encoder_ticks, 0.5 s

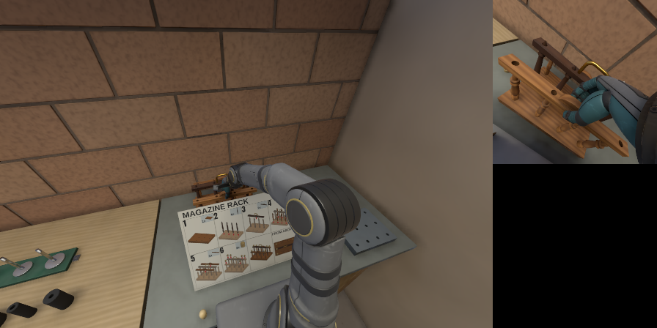R joints 27 13 36 112 -7 23 15, 514 87 176, -7 18 -98, 100 1 -7, 19, tips 12 25 104, 19 57 105, 5 56 105. Torso joints 574. Base. Camera 23 135 719, 76 -22 -61, -28 -96 0
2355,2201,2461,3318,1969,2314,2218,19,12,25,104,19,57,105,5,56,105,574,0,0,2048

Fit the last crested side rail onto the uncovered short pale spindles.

2329,2234,2434,3344,1939,2257,2240,4,13,39,100,19,49,103,5,50,103,574,0,0,2048
